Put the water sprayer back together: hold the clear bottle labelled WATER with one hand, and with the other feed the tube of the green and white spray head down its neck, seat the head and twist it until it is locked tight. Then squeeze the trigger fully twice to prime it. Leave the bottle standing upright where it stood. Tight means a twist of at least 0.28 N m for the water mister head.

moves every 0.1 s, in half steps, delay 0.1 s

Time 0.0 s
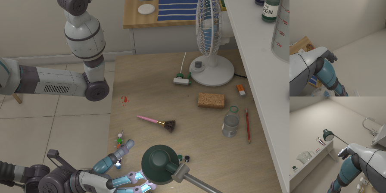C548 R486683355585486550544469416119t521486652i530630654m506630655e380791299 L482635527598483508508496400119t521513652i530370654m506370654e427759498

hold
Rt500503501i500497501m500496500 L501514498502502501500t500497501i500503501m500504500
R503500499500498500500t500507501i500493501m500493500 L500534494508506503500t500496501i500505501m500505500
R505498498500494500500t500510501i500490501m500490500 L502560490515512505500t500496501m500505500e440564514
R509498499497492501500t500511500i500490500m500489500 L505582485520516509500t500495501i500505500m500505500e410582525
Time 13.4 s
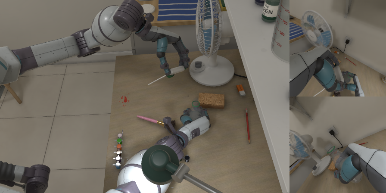C548 R532752449496536593600500504005t521542651i529570652m506565652e450692310 L519699459534573441433475430066t521487653i531401655m504400654e420728535

R487510502i500489496m501492495 L508458467499456472500
R496510501 L509460469501456468500e532494465
R500506500 L511462470500458466500i497522496m503512498e532492465
L511464470501462462500
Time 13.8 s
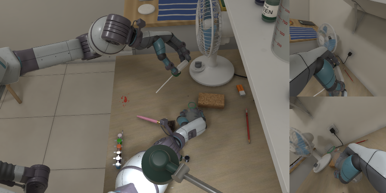C548 R531754449496536593600500505004t521542651i529569651m506564651e450693310 L522690453567561457455487412066t521487653i531401655m504400654e427726527

L510470472502466460500
L511470474502468458500
L513474475501470456500
L513478475502474454500e519510466
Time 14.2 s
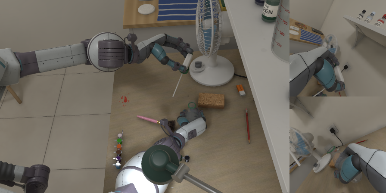C548 R531754449496536593600500505004t521542651i530569651m506564651e450693310 L525682448590536477476499403066t521487653i531401655m505400654e433728519

L514484478502480460500e513508475
L513490481501484467500e511510476
L512502485502490477500e506520477
L510512484502496490500e503526475
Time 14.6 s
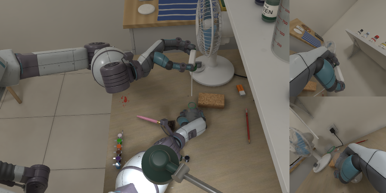C548 R531754449496536593600500505004t521542651i530569651m506564651e450693310 L528678444599512489488504401066t521487653i531401655m505400654e435731513

L508512490
hold
hold
hold
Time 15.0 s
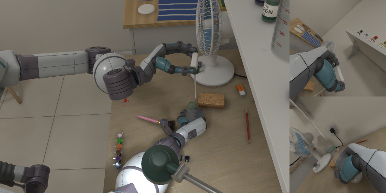C548 R531754449496536593600500505004t521542651i530569651m506564651e450693310 L529680443599511489489505401066t521487653i531401655m505400654e435733511

hold
hold
L492510499e495526492
L485520501e488546485
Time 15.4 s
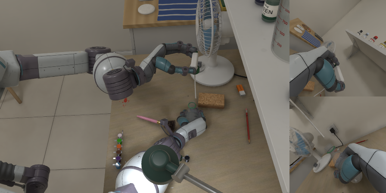C548 R531754449496536593600500505004t521542651i530569651m506564651e450693310 L528680443599512489488505401066t521487653i531401655m505400654e435735511

L487530502
L494536504498500499500
L500548506497500501500e476552489
L506560506497500503500e472562483
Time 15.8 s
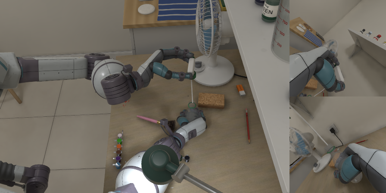C548 R531754449496536593600500505004t521542651i530569651m506564651e450693310 L526688444599512489488504401066t521487653i531401655m505400654e431745509

L510570508496500505500e472552494
L510572508492500504500e474538501
L508572507487500506500e473546492
L508570507485500507500e468564471
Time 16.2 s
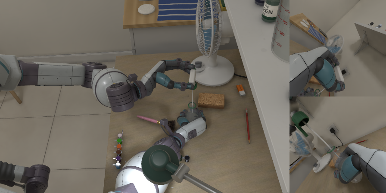C548 R531754449496536593600500505004t521542651i530569651m506564651e450693310 L528704445598515488488497401066t521487653i531401655m505400654e425755508

L506562506485500507500e470558472
Rt503525492i500488496m500495499 L504550506485498505500e478536486
L502534505488498504500
L501526503492500504500
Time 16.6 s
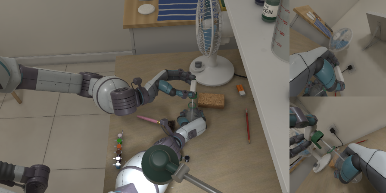C548 R531754449496536593600500505005t520542651i530569651m506565652e450693310 L530716447597518486489486402066t521487653i531401655m505400654e419765504

hold
L500504500
hold
Lt503468495i496523496m504513498
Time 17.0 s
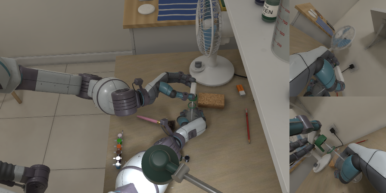C548 R531754449496536593600500505005t520542651i530569651m506565653e450693310 L530717447597519486488485402066t521487653i531401655m505400654e419766504

L499500502500502500500
L501504503500510500500
L502508505500520500500
L502510505500522500500
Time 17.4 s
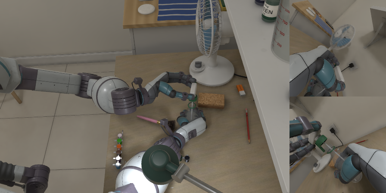C548 R531754449495536593600500505005t520542651i530569651m506565653e450693310 L530718447596519478481484403066t522487653i531401655m505401654e416766507

L503510503500522500500e473496546
L504510501500518500500
L501508503500510500500
L499506497
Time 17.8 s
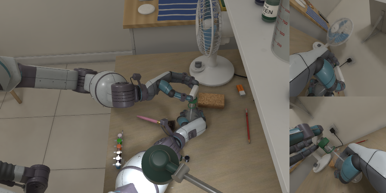C548 R531754449496536593600500505005t520542651i530569651m506565653e450693310 L530720447592519467470484406066t522487653i531401655m505401654e412766514

L498502495
L496500492505500498500
L497500490515500495500
L497500490522500491500
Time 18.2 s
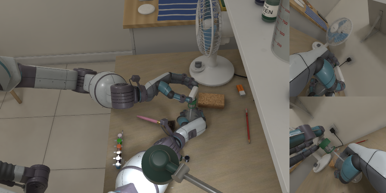C548 R531754449496536593600500505005t520542651i530568651m506565653e450693310 L530721445593519468469490405066t522487653i531401655m505401654e411766514

L496500492525500490500e498488516
L498502495522500491500
L501504498
L500508500
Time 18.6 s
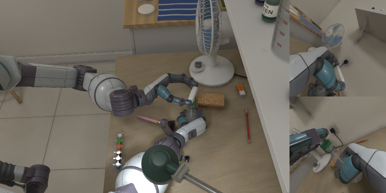C548 R531754449496536593600500505005t520542651i530569651m506565653e450693310 L529721444594518470469506405066t522487653i531401655m505401654e411764517

L499508502501500498500
L499508502
L502504501500500500500
Lt500467495
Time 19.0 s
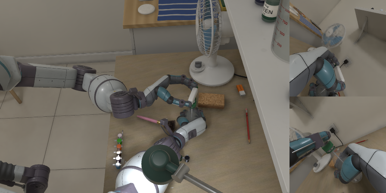C548 R531754449495536593600500505005t520542651i530569651m506565653e450693310 L529723444594517470469507405066t523487653i531401655m505401654e410765517

L500500500
hold
L501500503500504500500
L503502503502514501500
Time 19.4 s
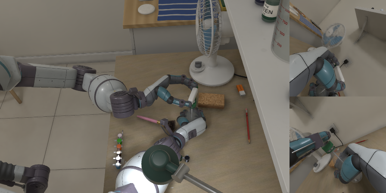C548 R531754449495536593600500505005t520542651i530569651m506565653e450693310 L529723444594517469468506406066t522487654i531401655m505401654e410765518

L506502506502528501500e473474556
L510502508502542501500e459458583
L509502510500546500500e457454584
L506502506500536500500e466462564
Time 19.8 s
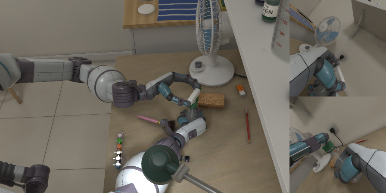C548 R531754449495536593600501505005t521542651i530569651m506565653e450694310 L531723445582518446444507417066t523487654i531401655m505401654e403758532

L505502504502526501500
L506502502502522501500
R500500500 L505502504500520500500
L505502504500520500500
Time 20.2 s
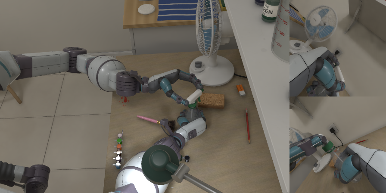C548 R531754449495536593600501505005t521542651i530569651m506565653e450694310 L531723445572518433431507428066t522487654i531401655m505401654e399752539

R500500500 L508504503500526500500
L512504502502540501500e489434549
L514504503502548501500e495410556
R499500502 L511504504501542503500
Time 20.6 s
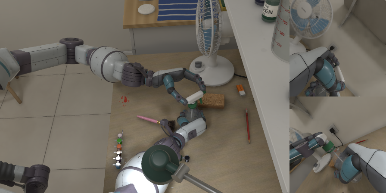C548 R531754449495536593600501505005t521542651i530569651m506565653e450694310 L533723444552518416414508449066t523487654i531401655m505401654e397740548

L509504503499532502500
L508504501500530500500t499467495
L507504498502526501500
L506504502501518503500
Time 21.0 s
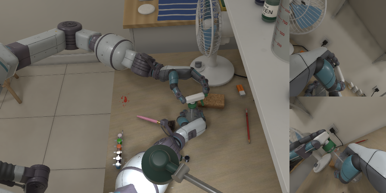C548 R531754449495536593600501505005t521542651i530568651m506565653e450694310 L533723444532517407405508469066t522487653i531401655m505401654e400723554

L505504498501516503500
L504504499502514501500
L503504503502508501500
hold
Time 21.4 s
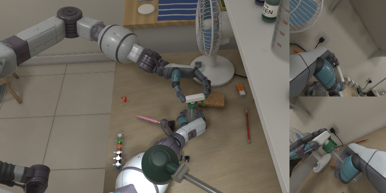C548 R531754449495536593600501505005t521542651i530569651m506565653e450694310 L534722444523517404403508478066t522487654i531401655m505401654e403709555

L502504501
hold
Lt499475497i497517497m503509499
Lt500492500i499506500m501503500
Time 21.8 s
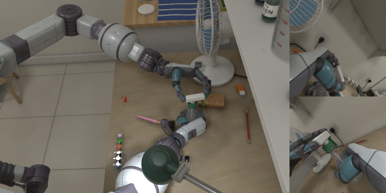C548 R531754449495536593600501505005t521542651i530569651m506565653e450694310 L534722444523518404403508478066t522487653i531401655m505401654e403708555

L497502501t500501500i500499500m500499500
L497502503
L498500506i499499500m500499500
L496498516t500501500i499499500m500499500
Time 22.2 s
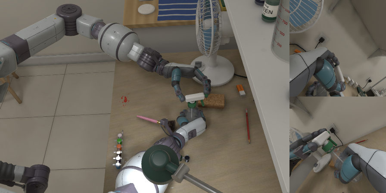C548 R531754449495536593600500505005t521542651i530569651m506565653e450693310 L533722445523518404403508478069t522489654i532399655m504399654e402708556

L494496528t500503500i499497500m500497500
L490494539t500506500i499492500m500492500
L489492541t499508500i499490500m501490500
L494494528t499508500i500490500m501490500
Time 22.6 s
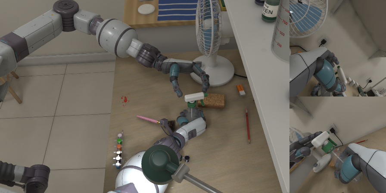C548 R531754449496536593600500505005t520542651i530568651m506565653e450693310 L532721453523518404403508478082t522495654i530392655m505392654e398702559

L498498510t499504500i500494500
hold
hold
L500500506504496508500m500502500
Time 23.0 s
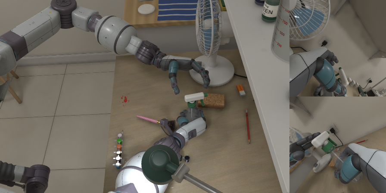C548 R531754449496536593600500505004t520542651i530568651m506565653e450693310 L531721454523519405403507478092t521499654i530386655m505386654e398700559

L502500513507488515500t500497499i500504499m500506500
L503496514513482524500t500493500i500507500m500509500
L505498508516478531500t500490500i500510500m500510500
L509492503519474537500t500489500i500510500m500511500
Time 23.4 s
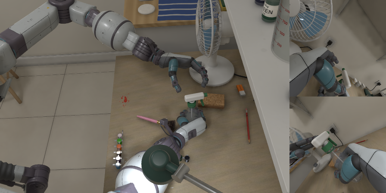C548 R531754449495536593600500505004t520542651i530568651m506565653e450693310 L533721457530530409406494466078t521493653i530393655m505395654e397690560

L509496499521472537500t500490500i500511500m500511500e520448486
L510494497521472537500t500490500i500511500m500511500e529452479
L508494495520472539500t500490500i500510500m500505500
L509488493520472539500t500491500i500505500m500504500
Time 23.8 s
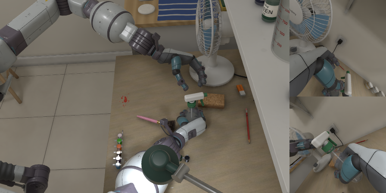C548 R531754449495536593600500505004t520542651i530568651m506565653e450693310 L535721458537551422420475446052t521480653i530407655m505408654e403678556

L507490488522472540500t500498500i500503500
L505490487522472540500t500497500
L505488487522470540500t500497499i500504499m500502499e562436433
L505488485521470542500t500499500i500501500m501500500e566434422
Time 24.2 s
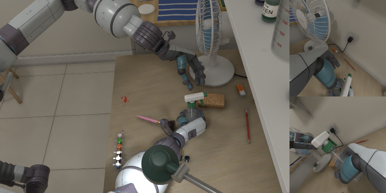C548 R531754449496536593600500505004t520542651i530568651m506565653e450693310 L536719456534571439444464426044t521475653i530410655m505410654e415667545

L505484481521472542500t500499500e568436412
L502486477523472542500t500501500e568448406
L502484477523470542500e569456397
L503484475521470542500m499500500e567460390
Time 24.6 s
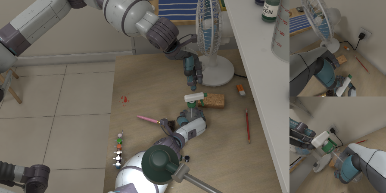C548 R531754449495536593600500505004t520542651i530568651m506565653e450693310 L535717453521588457473463411044t521474653i530410655m506410654e428655526

L501484473521470542500
L499490468521470542500
L501498462522472540500
L502510460518478532500
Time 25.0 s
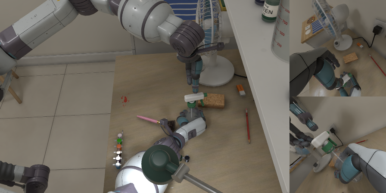C548 R531754449496536593600500505004t520542651i530568651m506565653e450693310 L534714448501596474504474404044t521475653i530410655m505410654e441651501

L504524461511484523500
L501534473506492513500
L502534484e511512476
L500522494
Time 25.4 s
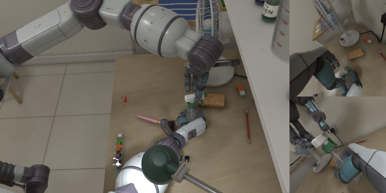C548 R531754449496536593600500505004t520542651i530568651m506565653e450693310 L534721442492597479514480403044t521475653i530410655m505410654e447655489

hold
hold
L500502500
hold
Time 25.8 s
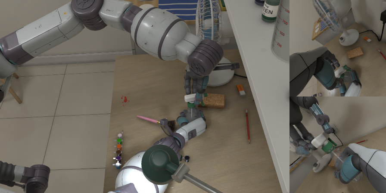C548 R531754449496537593600500505004t520542651i530568651m506565653e450693310 L534721442492597479514480403044t521475653i530410655m505410654e447655489

hold
L500498500t500497500i500504500m500503500
Lt500495500i500505500m500505500
L502498501498498499500i500506500
